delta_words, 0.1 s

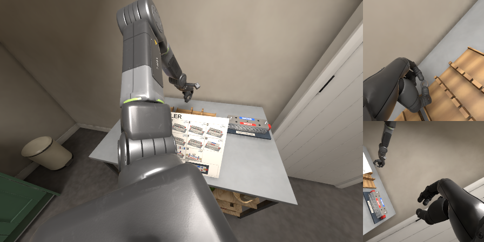R 444 118 71, 14 74 65, -40 -56 73, 14, tips 15 32 124, 24 61 126, 6 61 125, -10 40 66, -21 39 60. L 31 480 668, -1 100 0, -46 0 -89, 8, tips 18 -30 107, 18 -62 108, 6 -45 63, -10 -43 56, -22 -41 51. Base. Head 67 44. Camera 625, -3 71 70, 100 4 0

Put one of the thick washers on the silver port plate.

R right 0 tipaway 0t500500500r500500500l500500500 L right 69 up 6 near 27 cw 7 close 8t499497498i501506497m500500500r500501500l500500500 B500500500
